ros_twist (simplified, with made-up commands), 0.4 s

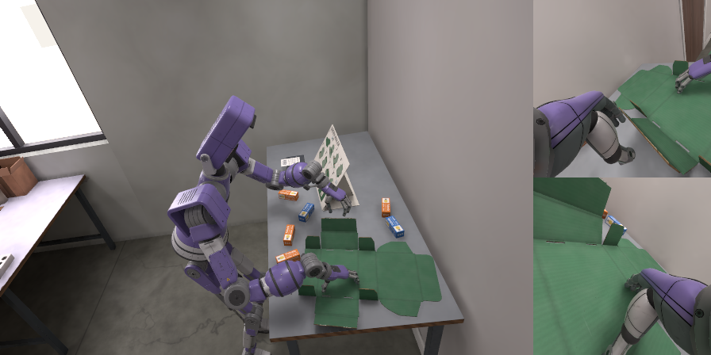R 517 -151 10, 3 -1 -100, 88 48 2, 96, tips 17 -21 118, 21 114 120, 4 116 120, -12 115 117. L 513 129 157, 2 -10 -100, -96 28 -4, 49, tips 15 -15 124, 21 -79 126, 4 -79 125, -12 -80 122. Base. Camera 591 -1043 1226, -24 78 -58, 97 18 -17

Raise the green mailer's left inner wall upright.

right_twist: {linear: {x: 0.000, y: 0.000, z: 0.000}, angular: {x: 0.00, y: 0.00, z: 0.00}}
right_gripper: {position: 0.096}
right_thumb: {thumb_x: 0.000, thumb_y: 0.000, thumb_z: 0.000}
right_index: {index_x: 0.000, index_y: 0.000, index_z: 0.000}
right_middle: {middle_x: 0.000, middle_y: 0.000, middle_z: 0.000}
right_ring: {ring_x: 0.000, ring_y: 0.000, ring_z: 0.000}
left_twist: {linear: {x: 0.002, y: -0.064, z: -0.126}, angular: {x: 0.00, y: -0.02, z: 0.03}}
left_gripper: {position: 0.049}
left_thumb: {thumb_x: 0.000, thumb_y: 0.000, thumb_z: 0.000}
left_index: {index_x: 0.000, index_y: 0.000, index_z: 0.000}
left_middle: {middle_x: 0.000, middle_y: 0.000, middle_z: 0.000}
left_ring: {ring_x: 0.000, ring_y: 0.000, ring_z: 0.000}
cmd_vel: {linear: {x: 0.000, y: 0.000}, angular: {z: 0.000}}
